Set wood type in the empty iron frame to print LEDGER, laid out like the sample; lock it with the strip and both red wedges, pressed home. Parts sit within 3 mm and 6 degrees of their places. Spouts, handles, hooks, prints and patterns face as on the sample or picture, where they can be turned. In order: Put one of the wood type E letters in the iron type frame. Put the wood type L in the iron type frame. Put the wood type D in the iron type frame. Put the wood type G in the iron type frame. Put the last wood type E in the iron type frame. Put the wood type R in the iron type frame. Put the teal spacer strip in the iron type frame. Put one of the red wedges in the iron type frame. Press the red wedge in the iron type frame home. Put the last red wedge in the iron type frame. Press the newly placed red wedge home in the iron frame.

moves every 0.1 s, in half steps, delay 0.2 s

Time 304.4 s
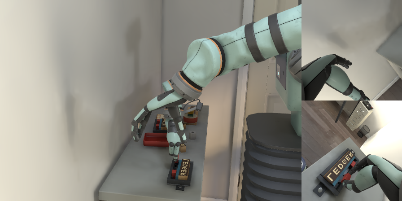C516 R521614490505597526482526405007t514526604i514553605m506538553e553561566 L507569418500600500598500481081t513510603i518411604m503410605e593499388

R504514499499498506500
R504514499
R503512501498500501500
R501506497
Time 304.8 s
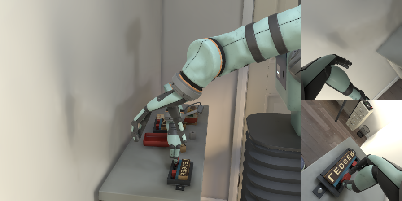C516 R521617489502597525482525405007t514526604i514553605m506538553e553562566 L507569418500600500598500481081t513510603i518411604m503410605e593499388

R499502496498500501500
R501500502486500505500
R506500508473500506500
R506502513466500506500
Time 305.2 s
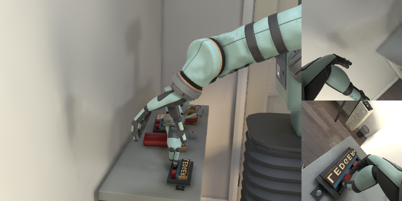C516 R520618489501598521482521404007t514525604i514552605m506538553e555565568 L506569418500600500598500481081t513510603i518411604m503410605e593499388

R505502514467500505500
R504502509481500504500
R502502503
R501502502498500501500
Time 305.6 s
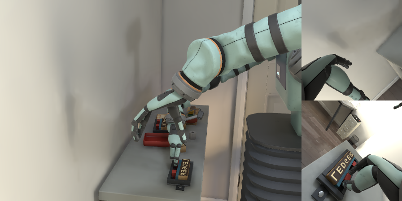C516 R521619490498600501481500402007t514525604i514553605m506538553e558571576 L507569419500600500598500481081t513510603i518411604m503410605e593499388

hold
hold
hold
hold
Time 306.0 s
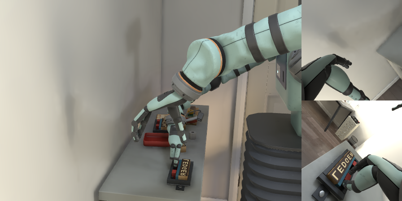C516 R521620490498600499481499402007t514525604i514553605m506538553e559573578 L507569418500600500598500481081t513510603i518411604m503410605e593499388

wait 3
Rt501507498i501494498
Rt501500500i500499500
Rt500499500i500501500
Rt500498500i500501500
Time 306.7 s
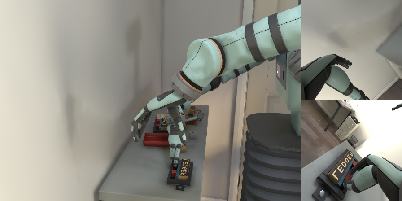C516 R521620490498600499481499402007t514525604i514553605m506538553e559573578 L507569418500600500598500481081t513510603i518411604m503410605e593499388

Rt500498500i500502500
R504496502t500497500i500503500
R504492502t500497500i500503500
R502488503m500499504
R501482502t499498500i499502500m500500505
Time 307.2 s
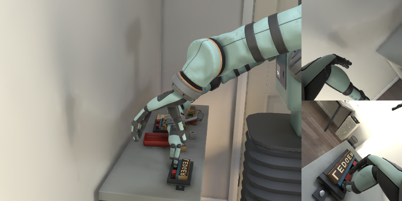C516 R521620490498600499481499402012t514522604i514556605m506538553e559573578 L506569418500600500598500481081t513510603i518411604m503410605e593499388

R503480501t499499500m500500505
Rm500500505
R501494502m500500504
Rm500499503
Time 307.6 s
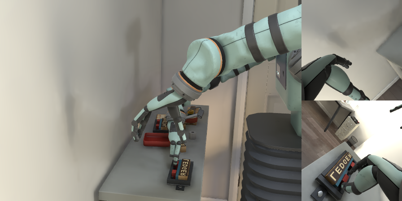C516 R521617490498600499481499402016t513520604i513559605m506537558e559572578 L507569418500600500598500481081t513510603i518411604m503410605e593499388

Rm499500502
R504496502503500501500
R506488508514500495500
R506482513528500491500
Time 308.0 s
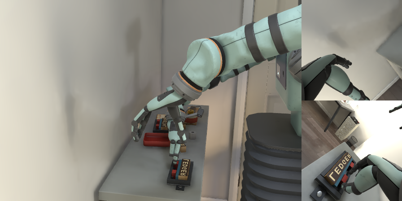C516 R521617490498600499481499402015t513520604i513559605m505536562e558571578 L506569418500600500598500481081t513510603i518411604m503410605e593499388

R507488514535500491500
R506496513533500492500
R506502508520500494500
R503506505
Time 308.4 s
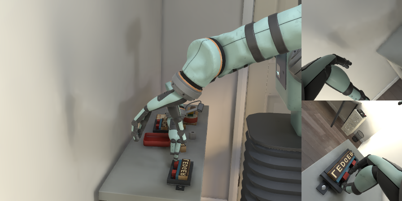C516 R522615494503598520482520404016t513520604i513559605m505537562e554562573 L506569418500600500598500481081t513510603i518411604m503410605e593499388

R502510503
R502512503
R502518503
R502522503
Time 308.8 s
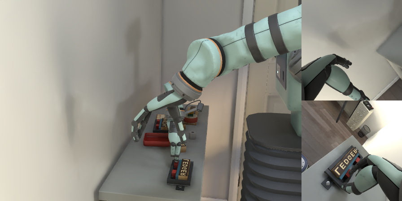C516 R522616494505597525482526405015t513520604i513558605m505537562e554562571 L507569418500600500598500481081t513510603i518411604m503410605e593499388

R502528506i500503501
R501532509i500506502
R503530512504500499500i500508503
Ri499511504
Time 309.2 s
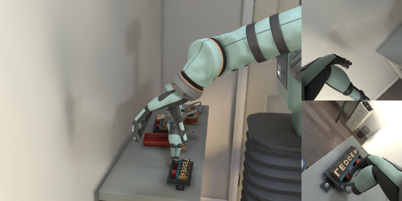C516 R522618493504597524482524405012t513520604i513553603m505537562e554564570 L507569418500600500598500481081t513510603i518411604m503410605e593499387

Ri499513504
Ri499515504
R505526514t500497500i499519504
R503512508t500492500i500527503
R504494502t500489500i500533502
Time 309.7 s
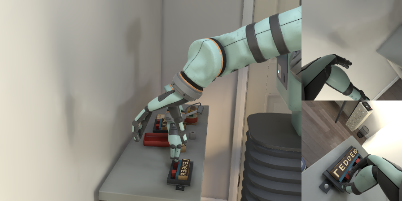C516 R522618493504597524482524405013t513519605i513553603m505537562e554563570 L507569418500600500598500481081t513510603i518411604m503410605e593499387

R503482498i501535500
R505476497i501533497
R509470503501504502500i500504499
R516464516498510504500i499487501
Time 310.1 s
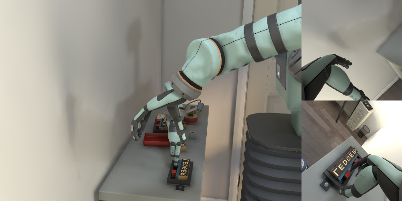C516 R522614493505597526482526405040t513509605i514587604m505537562e553561570 L506569419500600500598500481081t513510603i518411604m503410605e593499388

R531456542491522508500i499484502
R546448563485536510500i499490500e516498598
R557442577482544510500i499495500e527498610
R564438583482550510500e534492610
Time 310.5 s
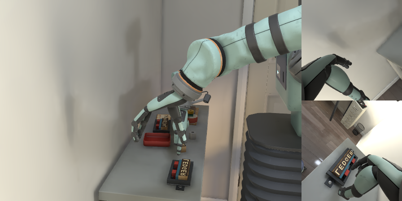C516 R528605500503598519465519408034t513508604i513573606m505537562e554559585 L507569418500600500598500481081t513510603i518411604m503410605e593499388

R562444581481550508500i500499500
R557454573483544507500
R543468553488532503500
R525480534493522500500
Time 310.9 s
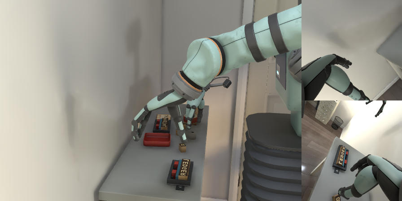C516 R540594517500600504434503425033t513508605i513570605m505537562e562557607 L507569418500600500598500481081t513510603i518411604m503410605e593499388

R511490517
R505496507500502500500
hold
hold
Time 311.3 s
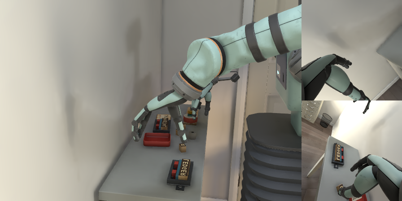C516 R543592522500600500427500432033t513508605i513570605m505537562e564557612 L507569418500600500598500481081t513510603i518411604m503410605e593499388

hold
hold
hold
hold
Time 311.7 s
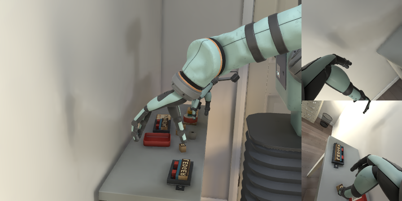C516 R543592522500600501427500432033t513508605i513570605m505537562e564557612 L507569418500600500598500481081t513510603i518411604m503410605e593499388

hold
hold
hold
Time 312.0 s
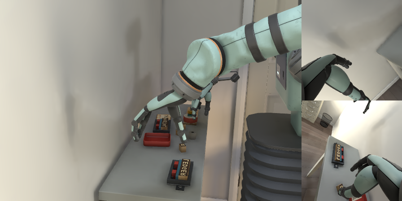C516 R543592522500600501427500431033t513508605i513570605m505537562e564557612 L507569418500600500598500481081t513510603i518411604m503410605e593499388

hold
hold
hold
hold
hold
hold
hold
hold
hold
hold
hold
hold
hold
hold
hold
hold
hold
hold
hold
hold
hold
hold
R503496501
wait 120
done
